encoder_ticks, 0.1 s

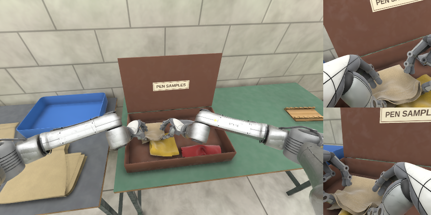R joints 40 50 -60 101 -152 32 -94, 601 -77 875, 9 59 -80, 99 0 11, 35, tips 14 25 134, 25 77 135, 7 76 135, -10 44 71. L joints 49 41 -65 103 -158 53 -91, 603 26 875, 11 -39 -91, -99 0 -12, 35, tips 14 -25 134, 25 -76 135, 7 -77 135, -11 -44 71. Torso joints 806. Base. Camera 135 -10 1511, 72 -9 -69, -12 -99 0
2503,2615,1369,3200,313,2412,975,35,14,25,134,25,77,135,7,76,135,-10,44,71,2605,2518,1304,3220,245,2653,1008,35,14,-25,134,25,-76,135,7,-77,135,-11,-44,71,806,0,0,2048

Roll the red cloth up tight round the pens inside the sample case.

2504,2616,1368,3205,316,2419,975,36,14,25,134,26,77,135,7,77,135,-11,44,72,2606,2520,1303,3224,255,2658,1007,35,15,-25,134,26,-76,136,7,-76,135,-11,-44,71,806,0,0,2048
